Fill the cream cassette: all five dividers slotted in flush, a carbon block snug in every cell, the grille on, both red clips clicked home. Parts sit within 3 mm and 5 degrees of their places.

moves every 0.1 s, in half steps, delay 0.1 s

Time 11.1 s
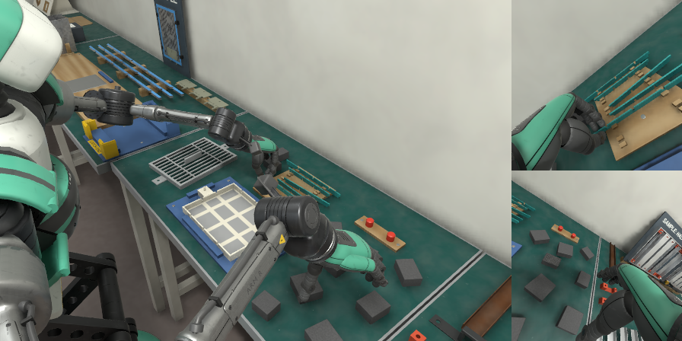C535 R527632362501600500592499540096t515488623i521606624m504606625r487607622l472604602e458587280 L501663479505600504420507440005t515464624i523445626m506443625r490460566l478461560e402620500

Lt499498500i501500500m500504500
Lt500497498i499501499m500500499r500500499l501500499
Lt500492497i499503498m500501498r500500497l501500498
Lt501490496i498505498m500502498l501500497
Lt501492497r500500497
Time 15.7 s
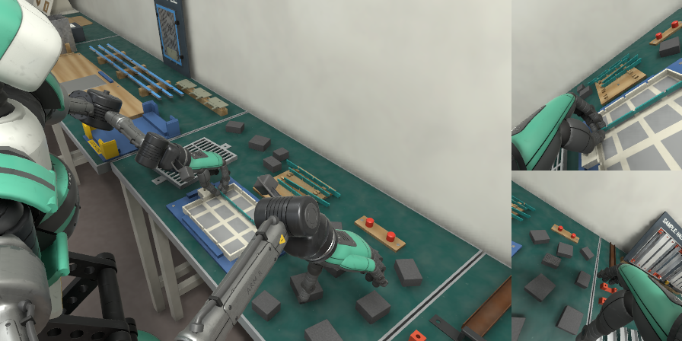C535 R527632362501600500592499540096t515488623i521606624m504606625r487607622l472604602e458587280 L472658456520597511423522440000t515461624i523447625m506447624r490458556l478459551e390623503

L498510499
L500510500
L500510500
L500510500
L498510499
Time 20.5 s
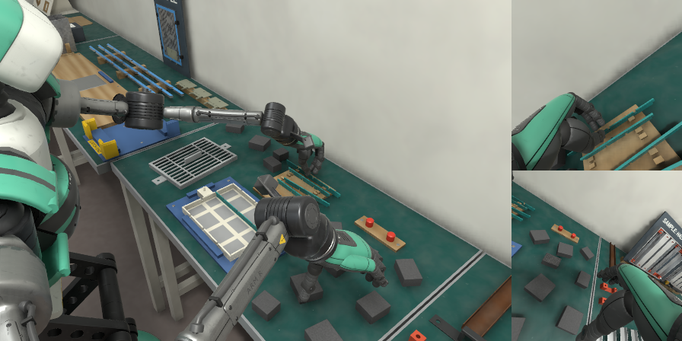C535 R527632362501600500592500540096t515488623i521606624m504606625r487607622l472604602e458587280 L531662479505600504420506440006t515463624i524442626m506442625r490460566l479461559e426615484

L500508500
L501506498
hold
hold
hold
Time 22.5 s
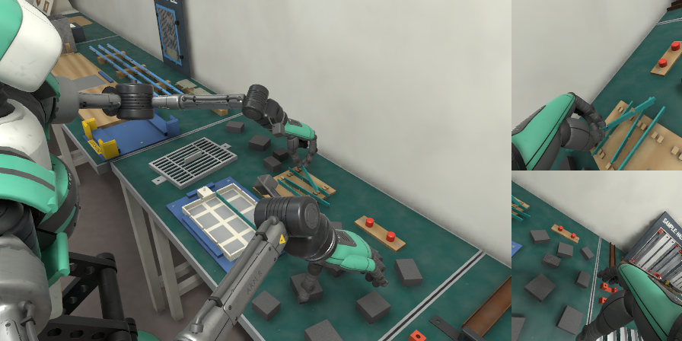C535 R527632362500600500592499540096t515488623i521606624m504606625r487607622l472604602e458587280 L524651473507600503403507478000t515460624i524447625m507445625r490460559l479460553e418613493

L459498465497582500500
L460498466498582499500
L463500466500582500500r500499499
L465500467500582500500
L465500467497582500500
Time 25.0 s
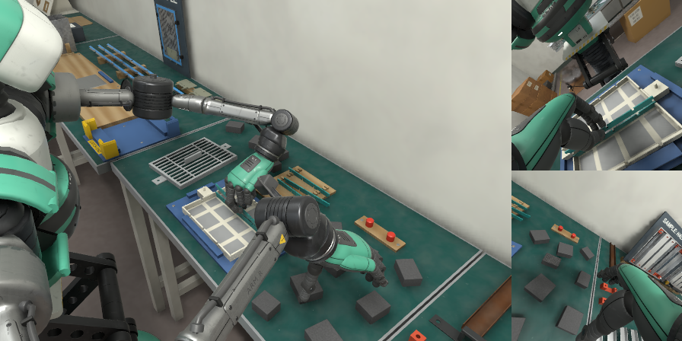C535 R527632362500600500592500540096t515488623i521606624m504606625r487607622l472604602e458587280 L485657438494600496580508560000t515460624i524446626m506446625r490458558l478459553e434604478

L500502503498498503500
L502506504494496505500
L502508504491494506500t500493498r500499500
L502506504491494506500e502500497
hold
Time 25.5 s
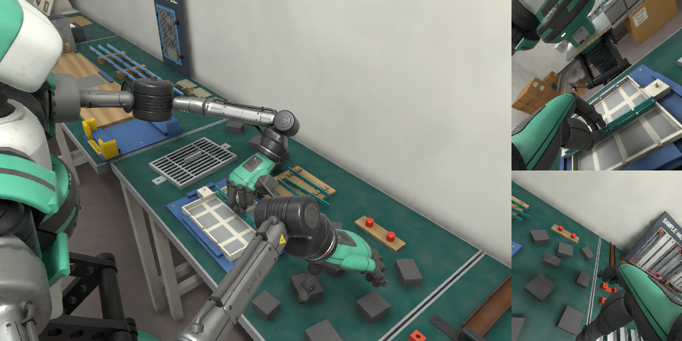C535 R527632362501600500592500540096t515488623i521606624m504606625r487607622l472604602e458587280 L486658438491599491578513562000t515460625i524446626m506446625r490458558l478459553e434605478

L499500502499498502500
hold
L500500500
hold
hold
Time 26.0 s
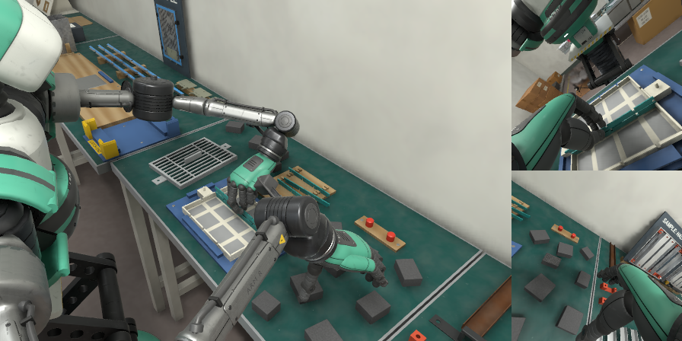C535 R527632361501600500592500540096t515488623i521606624m504606625r487607622l472604602e458587280 L486658439489599490577515563000t515460625i524446626m506446625r490458558l478459553e434605478

hold
L499502502499500502500
L499504502
L500508500
L500508500
L500510500
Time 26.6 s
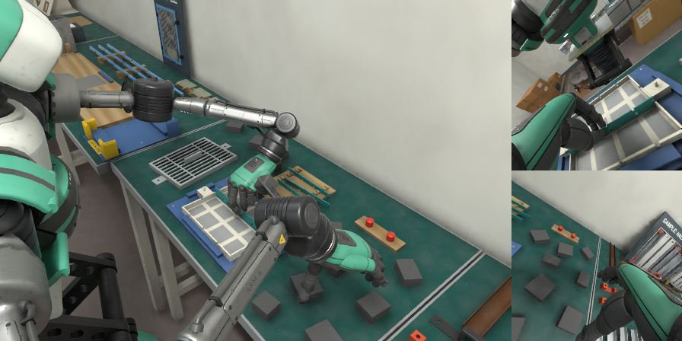C535 R527632362501600500592499540096t515488623i521606624m504606625r487607622l472604602e458587280 L486659439489599489576516563000t515460625i524446626m506446625r490458558l478459553e434605477

L500510500
L500498500
hold
hold
hold
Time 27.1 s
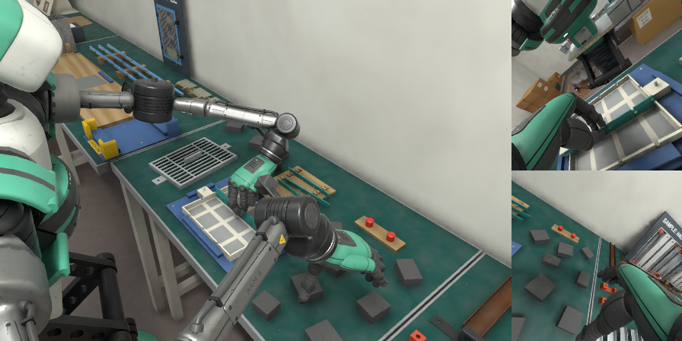C535 R527632362500600500592500540096t515488623i521606624m504606625r487607622l472604602e458587280 L486659439489599489576516563000t514460625i524446626m506446625r490458558l478459553e434605477

hold
hold
L498498499
L498496499
L500494500
L499492502
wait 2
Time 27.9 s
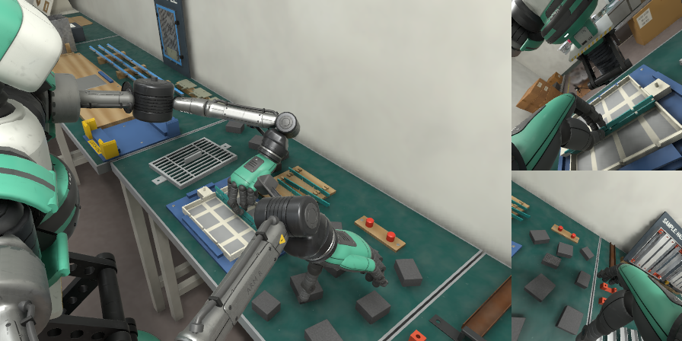C535 R527632362501600500592499540096t515488623i521606624m504606625r487607622l472604602e458587280 L486658439489599489576516563000t514460625i524446626m506446625r490458558l478459553e434605477

hold
L500500500504500495500
L498502499506500492500
L497502498507500490500
L497502498507502490500
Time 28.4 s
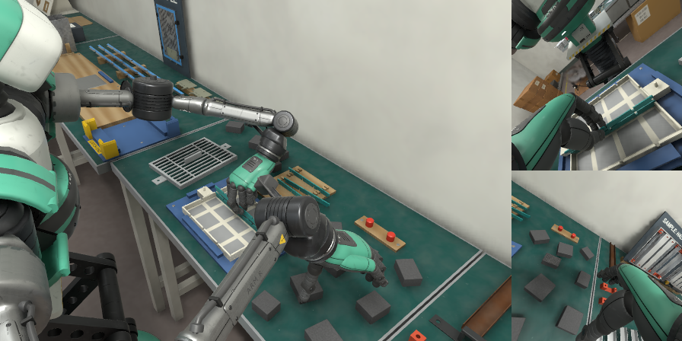C535 R527632362500600500592500540096t515488623i521606624m504606625r487607622l472604602e458587280 L486658439492599492577511563000t514460625i524446626m506446625r490458558l478459553e433605479

L498500499
hold
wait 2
L499502502497498500500
L499504502
L499508502497498500500
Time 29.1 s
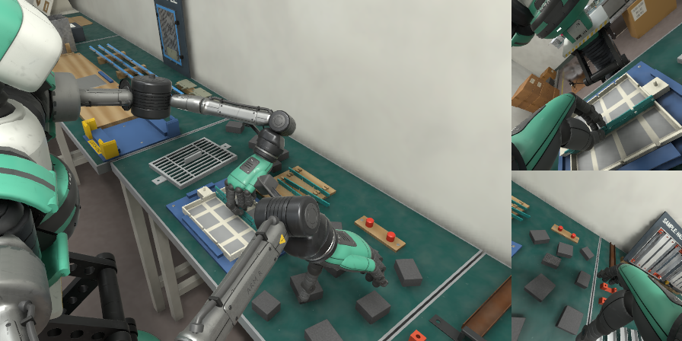C535 R527632361501600500592499540096t515488623i521606624m504606625r487607622l472604602e458587280 L485659439496600494578507563000t514460625i524446626m506446625r490458558l478459553e432605480

L500508500
L500510500
L500514500
L500498500
hold
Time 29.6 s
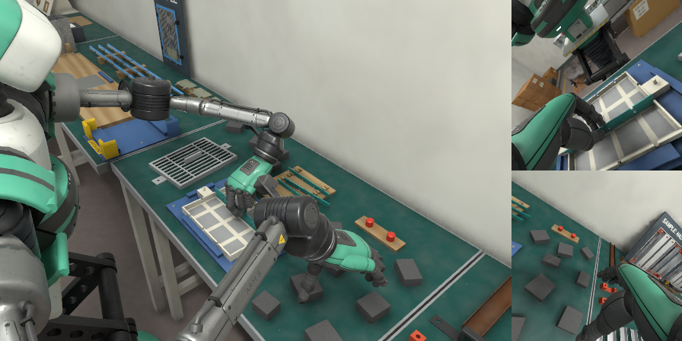C535 R527632361501600500592499540096t515488623i521606624m504606625r487607622l472604602e458587280 L485661439496600493577508563000t514460625i524446626m506446625r490458558l478459553e432606480

hold
hold
hold
hold
L498492499
L498486499
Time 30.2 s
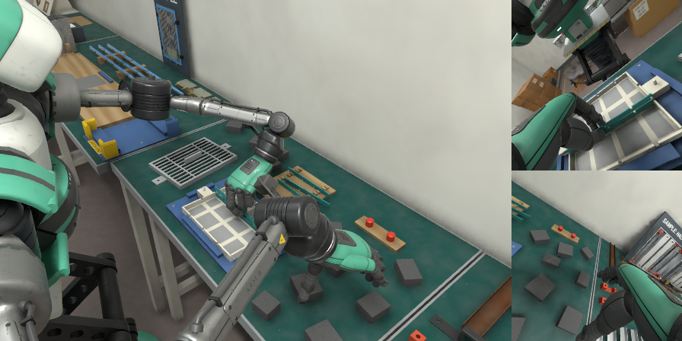C535 R527632362501600500592499540096t515488623i521606624m504606625r487607622l472604602e458587280 L485660439496600493577508563000t514460625i524446626m506446625r490458558l478459553e432606480

L500482500t502493498i499504499
L499484502
L499490502
hold
hold
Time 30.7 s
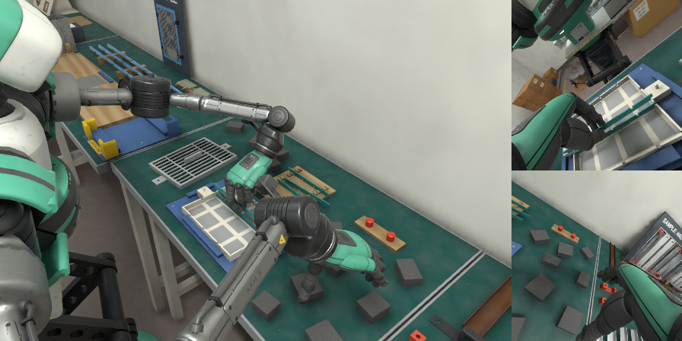C535 R527632362501600500592499540096t515488623i521606624m504606625r487607622l472604602e458587280 L485656439496600493577508563000t515460625i524446626m506446625r490458558l478459553e432604481

L501504498501502498500
L500510497502502497500
hold
hold
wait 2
L502502501
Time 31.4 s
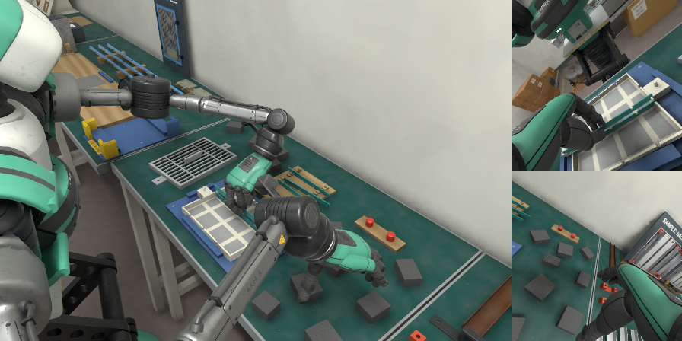C535 R527632362501600500592499540096t515488623i521606624m504606625r487607622l472604602e458587280 L485658439497600494578506563000t515460625i524446626m506446625r490458558l478459553e432605481

L502504501502500501500
L500508500
L500508500
L500510500
L500510500
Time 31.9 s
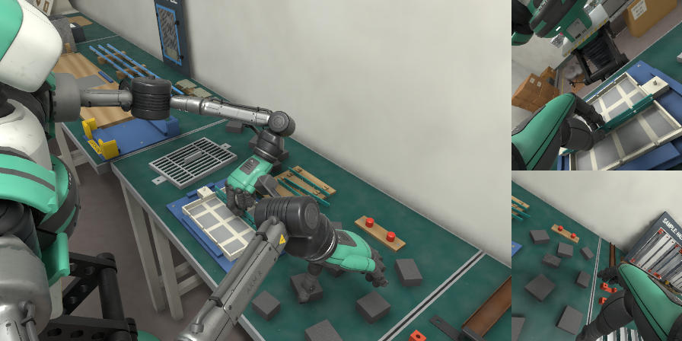C535 R527632361501600500592499540096t515488623i521606624m504606625r487607622l472604602e458587280 L486659439496600495578506563000t515460625i524446626m506446625r490458558l478459553e432605480

L498510499
L498510499
L500512500
L500498500
hold
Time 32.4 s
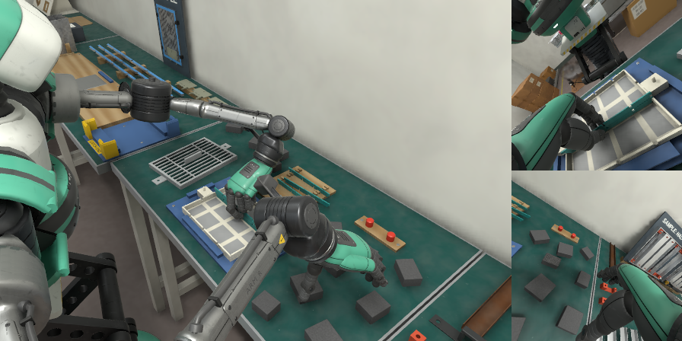C535 R527632361501600500592499540096t515488623i521606624m504606625r487607622l472604602e458587280 L485662439496600494578506563000t515460625i524446626m506446625r490458558l478459553e432606480

L500492500
hold
Lt500492497i499504498m500503499
hold
L500496500
L500490500
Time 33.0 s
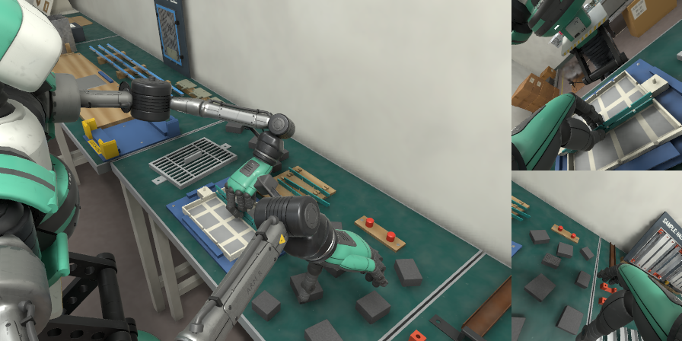C535 R527632362501600500592499540096t515488623i521606624m504606625r487607622l472604602e458587280 L485661439496600494578506563000t515460624i523447625m506446625r490458558l478459553e432606480

L500484500
L499482502
L497486500
L498492499
hold
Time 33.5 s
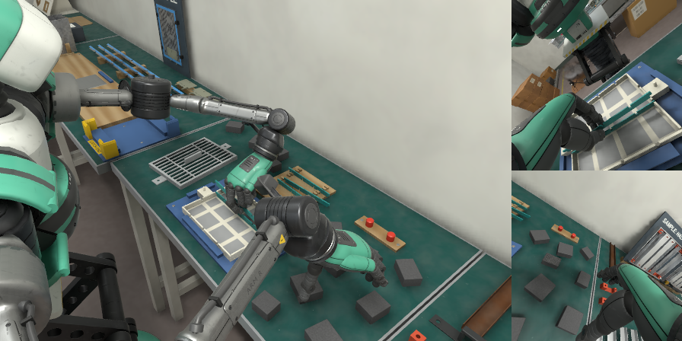C535 R527632361501600500592499540096t515488623i521606624m504606625r487607622l472604602e458587280 L485658439497600494578506563000t515460624i523446625m506446625r490458558l478459553e432605481

hold
hold
L499504502495500496500
L498510503490498493500
hold
L500502500497498498500
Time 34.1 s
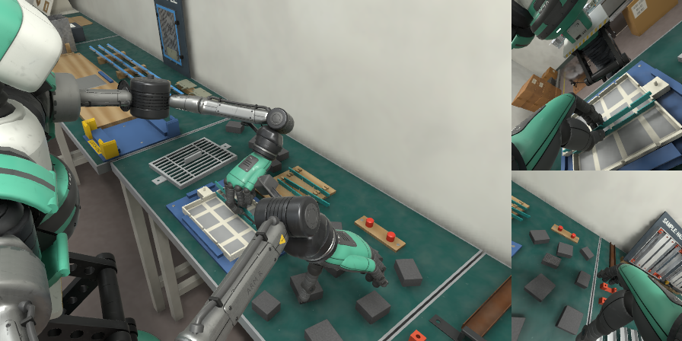C535 R527632361500600500592499540096t515488623i521606624m504606625r487607622l472604602e458587280 L485658439499600491577506563000t515460624i523446625m506446625r490458558l478459553e431606482

hold
hold
hold
L499500502
L497502500497500500500
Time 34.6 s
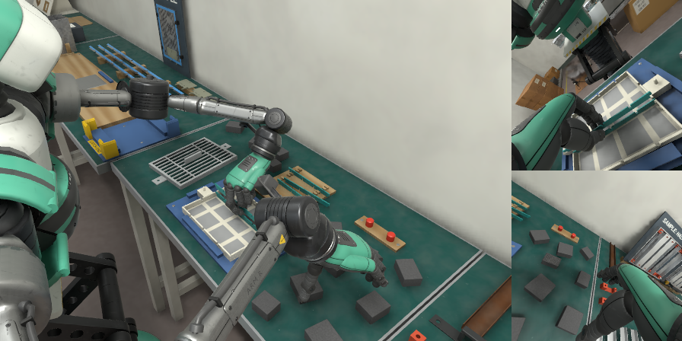C535 R527632361501600500592499540096t515488623i521606624m504606625r487607622l472604602e458587280 L485659439500600490577507563000t515460624i523446625m506446625r490458558l478459553e430606483

L497506500497498500500
L498508499
L500508500
L500508500
L500508500
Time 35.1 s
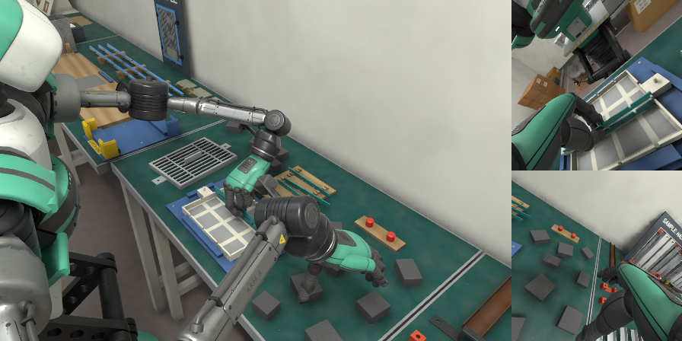C535 R527632362501600500592499540096t515488623i521606624m504606625r487607622l472604602e458587280 L485660439500599489576508564000t515460624i523446625m506446625r490458558l478459553e430607483

L500508500
L500508500
L500510500
hold
L500500500
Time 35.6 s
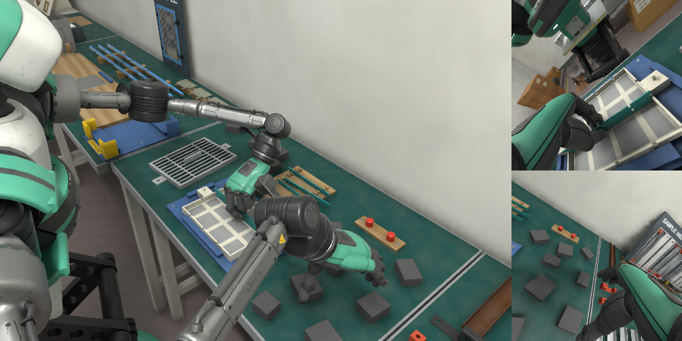C535 R527632361501600500592499540096t515488623i521606624m504606625r487607622l472604602e458587280 L485662439500599489576507564000t515460624i523447625m506446625r490458558l478459553e430608482

L500498500
hold
Lt500493498i499503499m500504498
hold
hold
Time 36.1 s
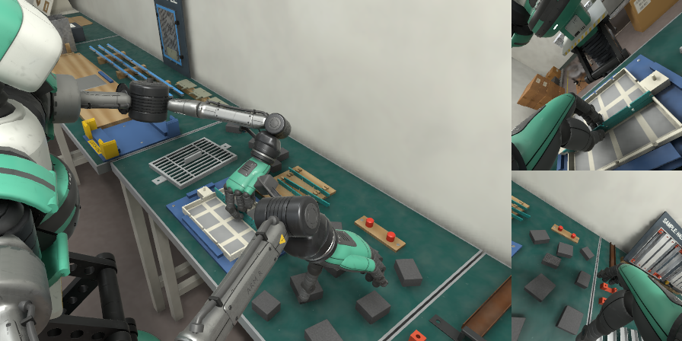C535 R527632362501600500592500540096t515488623i521606624m504606625r487607622l472604602e458587280 L485662439500599489576507564000t515460624i523446625m507446625r490458558l478459553e430608482

Lt500494498i500503499
Lt500497499i500501499m500502499
Lt500501500i500499500m500499500
Lt500501500
Lt500502500i500498500m500498500
Lt500502500i500498500m500498500
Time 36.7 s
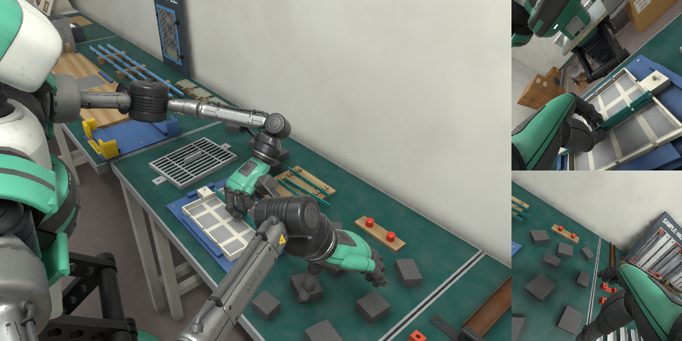C535 R527632361501600500592499540096t515488623i521606624m504606625r487607622l472604602e458587280 L485662439500599489576507564002t515462624i523445625m507445625r490458558l478459553e430608482

hold
Lr500500502l500500502
Ll500501504
Lr500503504
Lr500502504l500500503
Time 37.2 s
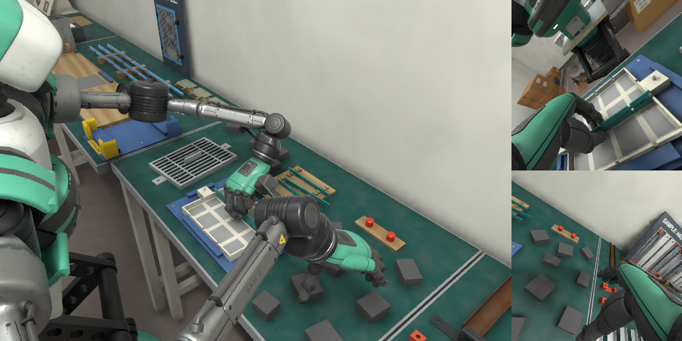C535 R527632362501600500592499540096t515488623i521606624m504606625r487607622l472604602e458587280 L485662439500599489576507564005t514463624i523443625m507443625r490458559l478459554e430608482

L500498500502502501500r500502504l500500502
L500494500505502504500r500500502
L501492498508502503500r500500502l500500501
L501490498508504503500r500500502l500500501
L501490498506504505500
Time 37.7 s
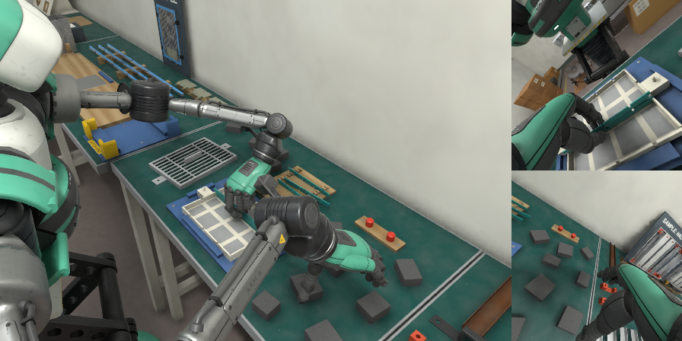C535 R527632362501600500592499540096t515488623i521606624m504606625r487607622l472604602e458587280 L485661439498600492577507563005t514463624i523443625m507443625r490460564l478460558e431607481

L501490498506502505500l501501502
L501492498506502505500l501501501
hold
hold
hold
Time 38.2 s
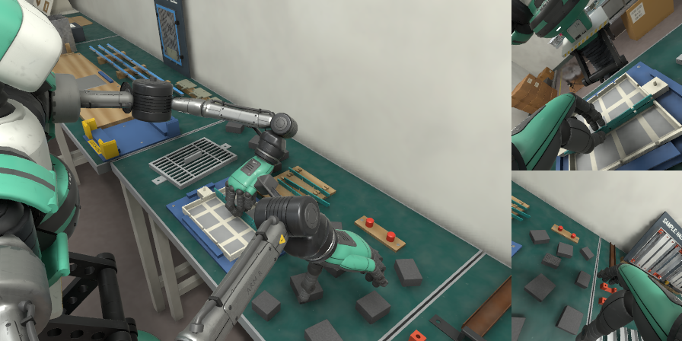C535 R527632361501600500592499540096t515488623i521606624m504606625r487607622l472604602e458587280 L486659438494600497578507562005t514463624i523443625m507443625r490460566l479461559e433606478

Lt501495500i500505500m499505500
hold
Lt500495500i500506500m500505500
Lt500497499i500502499m500501499
Lt501493497i499503498m500502498r500499499l500500499
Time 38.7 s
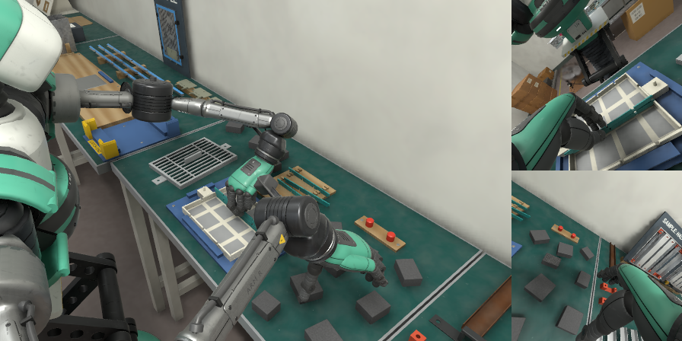C535 R527632361501600500592499540096t515488623i521606624m504606625r487607622l472604602e458587280 L486659439494600497578507562000t515462625i524446626m506446626r490460566l479461559e433606478

Lt501491496i499503498r500500497l500500497
L497496498t501490497i499504499m500504498l501500497
L490488493t501492498i499505499r500500497
L479484485r500500497l501499498
L466490475500502500500
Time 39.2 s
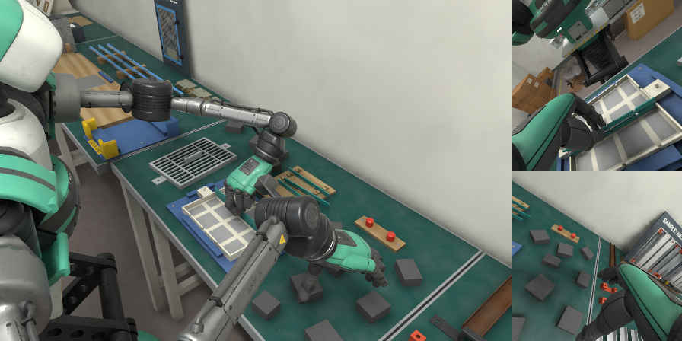C535 R527632362500600500592500540096t515488623i521606624m504606625r487607622l472604602e458587280 L484658438494600497578506562000t515460624i524447626m507446625r490460562l479461556e433606479

L461496472500504500500r500500497l500500498
L466500475l500500498
L477500484
L489500492r499499498l500499498
hold
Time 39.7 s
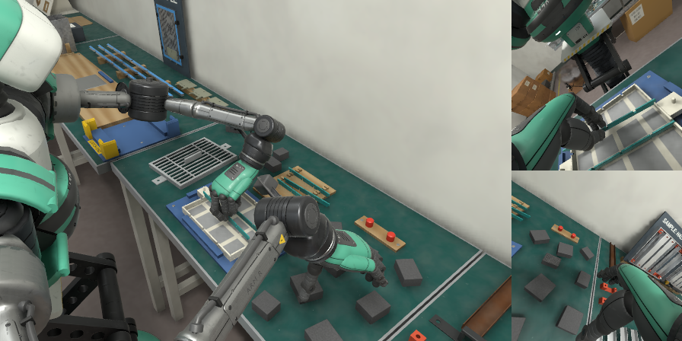C535 R527632361501600500592499540096t515488623i521606624m504606625r487607622l472604602e458587280 L477657432494600497579506561000t515460625i524447626m507446625r491460559l479460553e429608483

hold
hold
L501502498502498501500r500498499
L501504498504494501500
L501504498504492501500
L501504498504492501500
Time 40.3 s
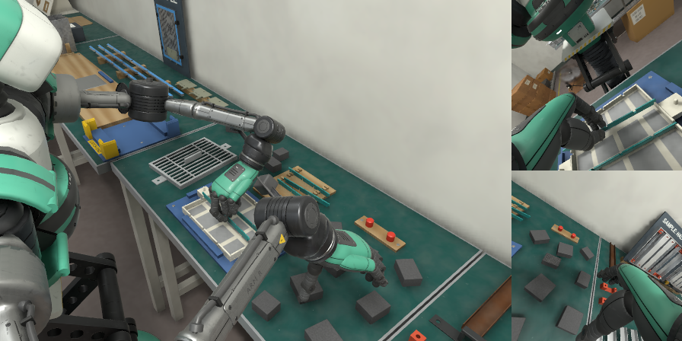C535 R527632362501600500592499540096t515488623i521606624m504606625r487607622l472604602e458587280 L477658432494600498578506562000t515460625i524447626m507446625r490458557l479459552e430608483

hold
hold
hold
L499500502501498498500
L499502502
